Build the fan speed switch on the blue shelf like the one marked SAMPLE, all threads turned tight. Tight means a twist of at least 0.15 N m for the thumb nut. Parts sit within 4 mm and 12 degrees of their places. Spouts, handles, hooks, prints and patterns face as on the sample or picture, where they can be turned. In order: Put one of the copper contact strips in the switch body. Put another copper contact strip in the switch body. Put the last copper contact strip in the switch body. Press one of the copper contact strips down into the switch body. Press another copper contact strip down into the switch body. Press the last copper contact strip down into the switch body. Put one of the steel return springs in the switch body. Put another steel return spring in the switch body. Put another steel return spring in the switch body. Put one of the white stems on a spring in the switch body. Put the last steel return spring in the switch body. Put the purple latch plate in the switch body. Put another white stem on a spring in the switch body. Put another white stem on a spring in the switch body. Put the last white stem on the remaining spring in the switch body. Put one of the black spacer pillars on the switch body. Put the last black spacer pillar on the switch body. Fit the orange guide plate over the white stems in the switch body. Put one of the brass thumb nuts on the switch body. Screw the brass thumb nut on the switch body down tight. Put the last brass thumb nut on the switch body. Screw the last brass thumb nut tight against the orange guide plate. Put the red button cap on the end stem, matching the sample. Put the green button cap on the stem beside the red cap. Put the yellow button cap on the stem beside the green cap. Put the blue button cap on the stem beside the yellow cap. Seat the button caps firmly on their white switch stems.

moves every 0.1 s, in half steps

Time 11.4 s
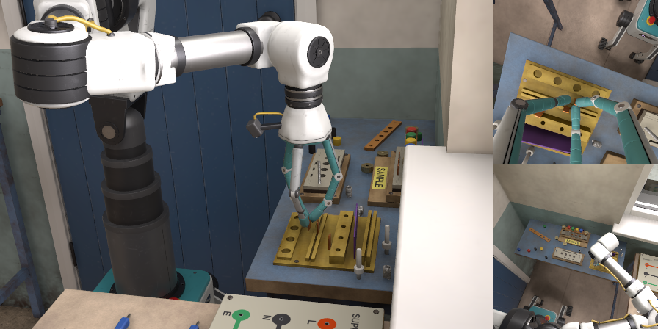C524 R517632489500600500542500591006t500484699i505503699m495503699e433549453

R502442518498498500500e504478500
R503428536500496502500
R508426564500494502500
R514434592500492502500
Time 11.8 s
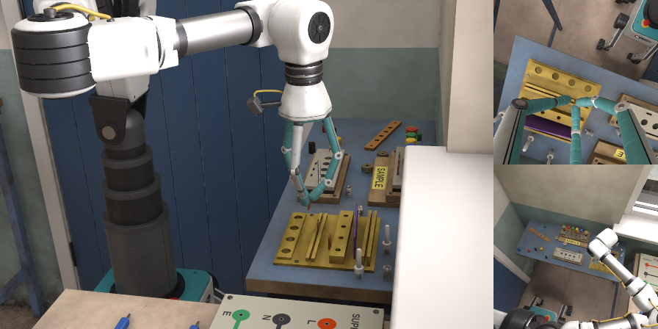C524 R518624492500600500541500591006t500484699i505503699m495503699e435546454

R517444612500490500500
R519454625500488500500
R519458631500488500500e585472528
R519460633500488500500
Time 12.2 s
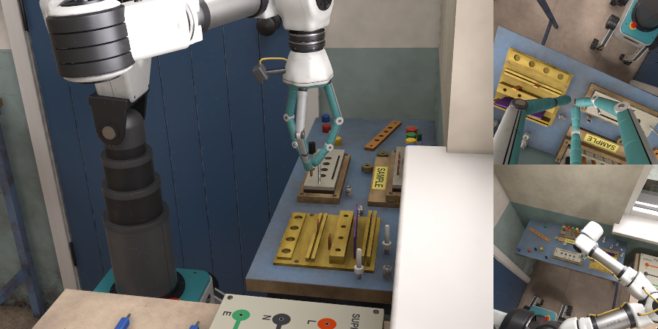C524 R521615511500600500535500594006t500484699i505503699m495503699e448542457

R519462633500490500500
R517470628500490500500
R517488618502490500500
R515508606502490500500
